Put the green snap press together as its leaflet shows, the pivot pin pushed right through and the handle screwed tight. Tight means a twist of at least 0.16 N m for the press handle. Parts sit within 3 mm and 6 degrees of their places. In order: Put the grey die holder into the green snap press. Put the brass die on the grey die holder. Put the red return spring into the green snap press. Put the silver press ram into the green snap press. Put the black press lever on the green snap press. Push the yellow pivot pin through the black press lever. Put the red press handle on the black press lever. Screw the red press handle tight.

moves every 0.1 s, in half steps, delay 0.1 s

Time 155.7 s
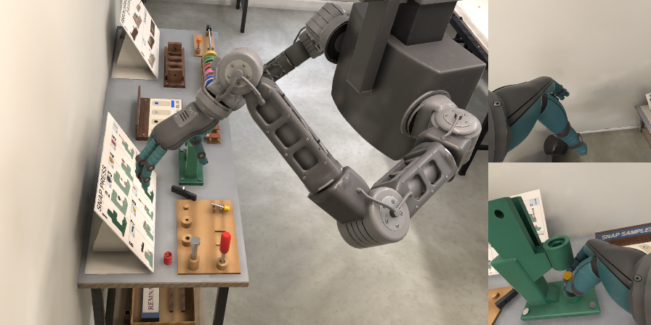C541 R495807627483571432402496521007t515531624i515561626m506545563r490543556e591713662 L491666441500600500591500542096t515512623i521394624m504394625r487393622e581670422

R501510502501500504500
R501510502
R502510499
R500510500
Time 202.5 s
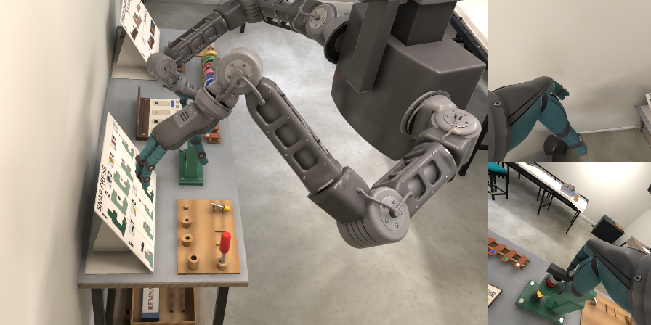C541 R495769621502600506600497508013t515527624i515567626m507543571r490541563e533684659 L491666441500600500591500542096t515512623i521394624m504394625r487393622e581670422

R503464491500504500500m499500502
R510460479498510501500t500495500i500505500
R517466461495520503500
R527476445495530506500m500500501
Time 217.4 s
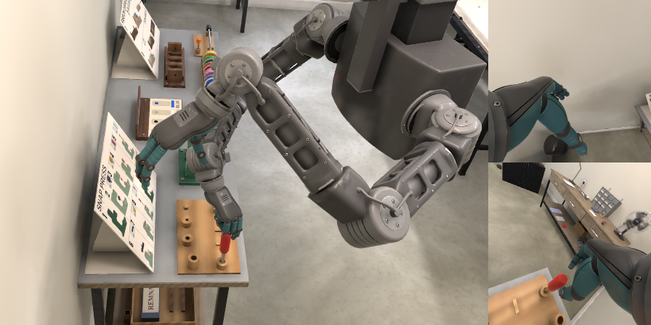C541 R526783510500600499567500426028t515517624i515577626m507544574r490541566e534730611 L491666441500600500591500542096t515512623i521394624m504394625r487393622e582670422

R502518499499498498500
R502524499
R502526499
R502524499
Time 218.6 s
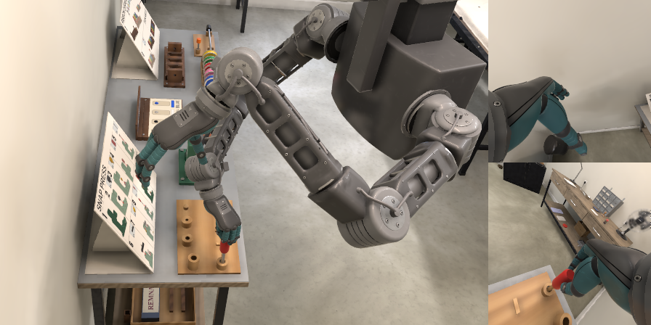C541 R526792509500600499568499426013t515526624i515564625m507544573r490541565e536732609 L491666441500600500591500542096t515512623i521394624m504394625r487393622e582670422

Ri502484495m500500497r500500497
Rt501518495m500500497r500500497
Rm500500497
Rm500500497r500500497
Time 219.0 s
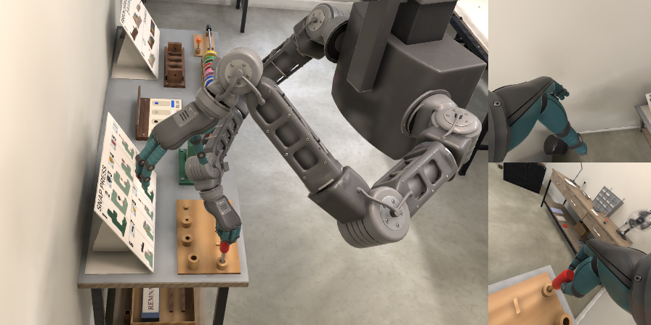C541 R526792509500600499568499426012t515526624i515563625m507544570r490541561e536732609 L491666441500600500591500542096t515512623i521394624m504394625r487393622e582670422

Rm500500497r500501497
R500498500
R500492500m500500497r500501497
R500484500
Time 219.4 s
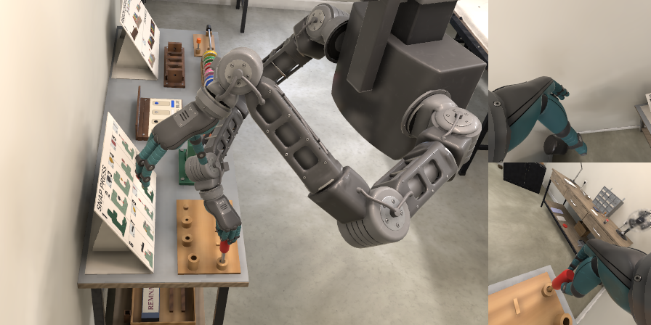C541 R526791509500600499568499426012t515526624i515563625m507544566r490542558e536732609 L491666441500600500591500542096t515512623i521394624m504394625r487393622e582670422

R497470499t502518495m500500497r500501498
R498456504
R494446519500496500500
R488444540500492500500m499501499r500501500
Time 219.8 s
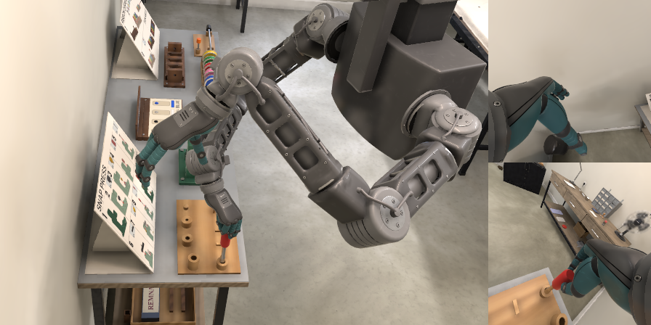C541 R526783511500600499568499427012t515527624i515563625m507544563r490543556e534730612 L491666440500600500591500542096t515512623i521394624m504394625r487393622e582670422

R480444565500490500500
R475444583502486499500
R473444591502484499500
R473444591500484500500
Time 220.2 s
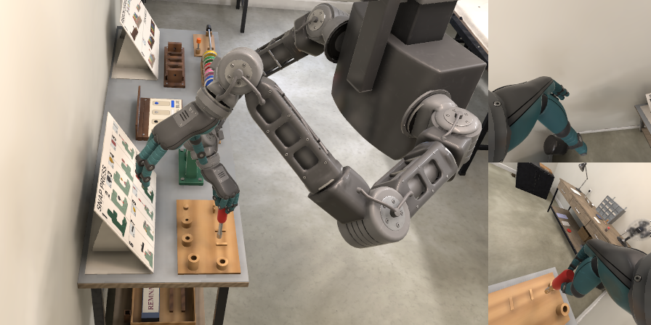C541 R521771527500600499575499434012t515527624i515563625m506545562r490543556e531723625 L491666441500600500591500542096t515512623i521394624m504394625r487393622e582670422

R473446594500484500500
R473446594502484499500
R473444594502484499500
R474444593502484499500
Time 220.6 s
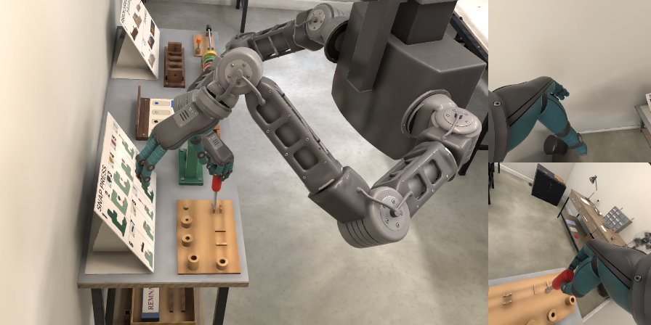C541 R515759547500600499582499443012t515527624i515563625m506545562r490543556e530712639 L491666441500600500591500542096t515512623i521394624m504394625r487393622e582670422

R474444593502484499500
R474444593501486497500
R473444594500486500500
R473444594500484500500
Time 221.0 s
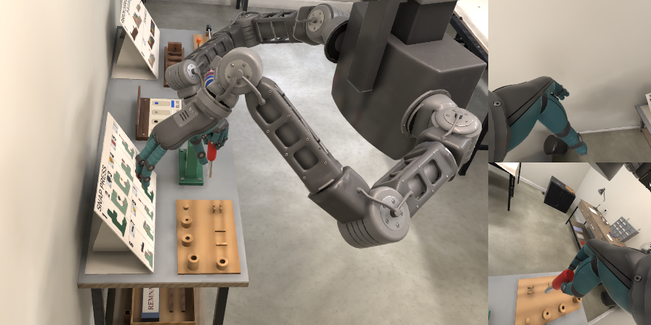C541 R510748567500600499588499452012t515527624i515563625m506545562r490543556e532699652 L491666441500600500591500542096t515512623i521394624m504394625r487393622e582670422

R473444591502484499500
R473446591502484499500
R474446593502484499500
R474448596500484500500
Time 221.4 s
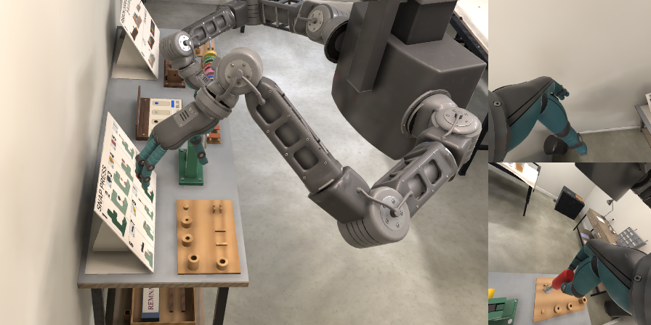C541 R504736586500600499593499463012t515527624i515563625m506545562r490543556e535684660 L491666441500600500591500542096t515512623i521394624m504394625r487393622e582670422

R472456597500486500500
R472468600502486499500
R472478600502484499500
R474486596500484500500
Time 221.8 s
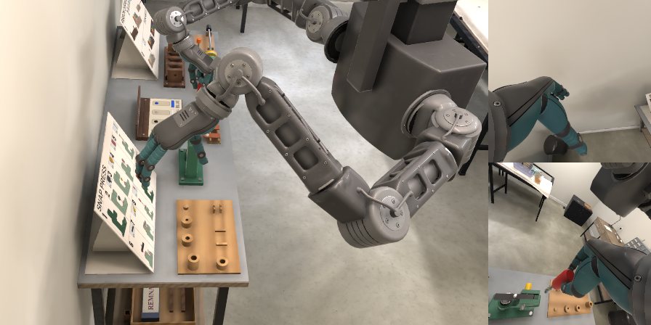C541 R498729607501600499596499473012t515527624i515563625m506545562r490543556e540668666 L491666441500600500591500542096t515512623i521394624m504394625r487393622e582670422

R478492581500488500500
R484494562503492501500
R491496536
R495500518501498502500
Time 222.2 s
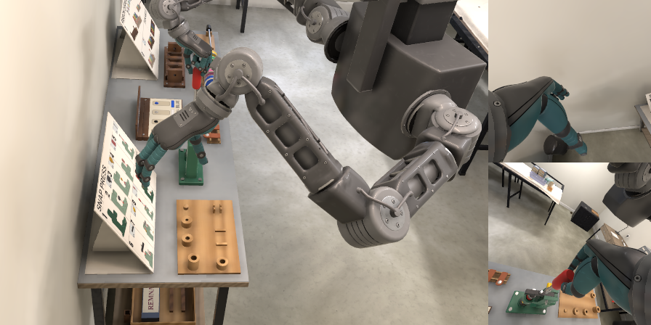C541 R495728621501600499598499479012t515527624i515563625m506545562r490543556e543661667 L491666441500600500591500542096t515512623i521394624m504394625r487393622e582670422

R499500506500498500500
hold
hold
hold
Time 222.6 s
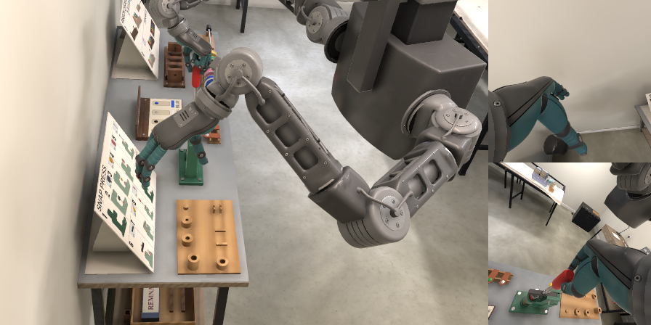C541 R494728621501600499598499480012t515527624i515563625m506545562r490543556e543661667 L491666441500600500591500542096t515512623i521394624m504394625r487393622e582670422

hold
R499502498
R499506498
R502508499503500501500
R502510499
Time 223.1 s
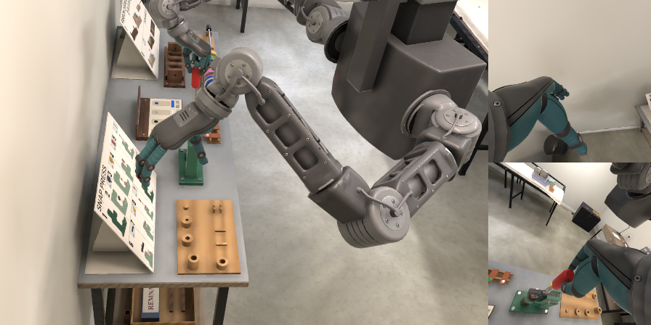C541 R494729621500600500598500480012t515527624i515563625m506545562r490543556e542662667 L491666441500600500591500542096t515512623i521394624m504394625r487393622e582670422

R502510499
R502510499
R500508500502500499500
R499508498
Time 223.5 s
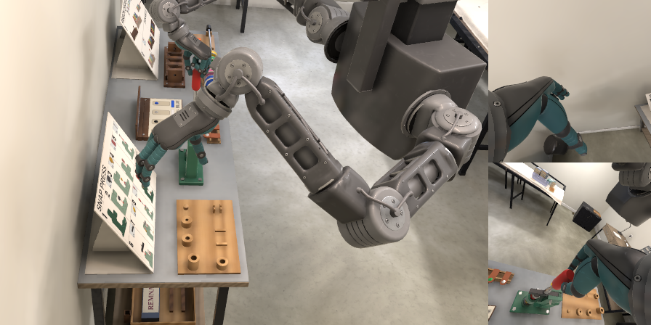C541 R495731621501600501598499480012t515527624i515563625m506545562r490543556e542663667 L491666441500600500591500542096t515512623i521394624m504394625r487393622e582670422

R499508498
R500508500
R500508500
R500506500
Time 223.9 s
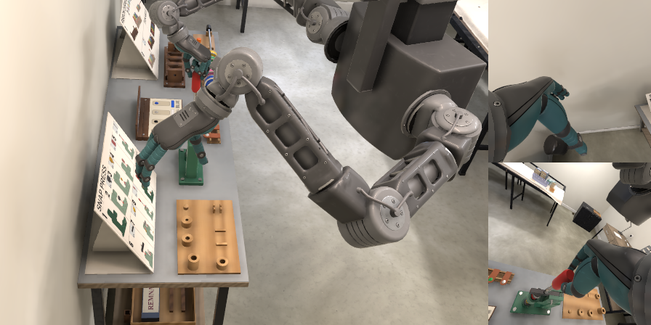C541 R495733621501600501598499480012t515527624i515563625m506545562r490543556e542664667 L491666441500600500591500542096t515512623i521394624m504394625r487393622e582670422

R500504500
hold
hold
R499502498500532500500
R499502498500566500500
